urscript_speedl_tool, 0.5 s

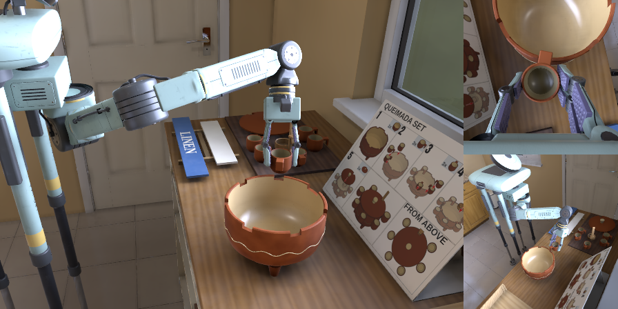R 123 465 860, -1 91 -42, -100 0 1, 52. Base. Camera 629, 0 47 88, 100 -1 0

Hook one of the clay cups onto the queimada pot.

speedl(in_tool([0.003, 0.002, 0.021, 0.00, 0.00, 0.00]), a=5)
rq_move(160)
set_base([0.000, 0.000, 0.000])
